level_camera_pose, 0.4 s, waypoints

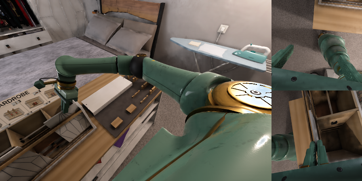R -332 416 274, -31 87 -37, -77 0 64, 5. L -401 349 -119, 0 100 0, 73 0 68, 110. Base. Head -43 46. Camera 1481, 0 72 69, 100 0 0
R417604319469587463423500564005 L400587220500600500573500568110 B500500500 E500500

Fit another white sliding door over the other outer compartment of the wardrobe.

R417608319469587463423500564000 E501500
